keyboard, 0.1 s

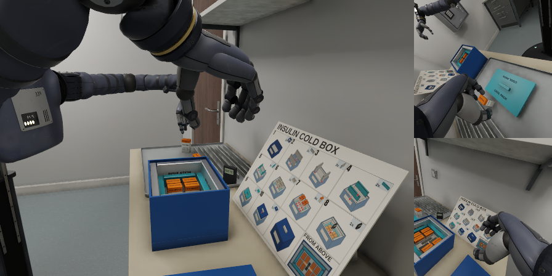R 10 65 363, 1 88 47, 85 -26 46, 44, tips 15 17 124, 21 76 125, 4 76 125, -13 76 121, -27 79 109. L -96 267 1075, 10 100 -2, 14 1 99, 23, tips 15 -21 124, 15 -73 125, 7 -44 74, -10 -40 66, -21 -39 60. Base. Camera 435, 0 27 96, 100 -2 0

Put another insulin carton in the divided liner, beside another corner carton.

R> x1 L> f5 w23 e1 x1
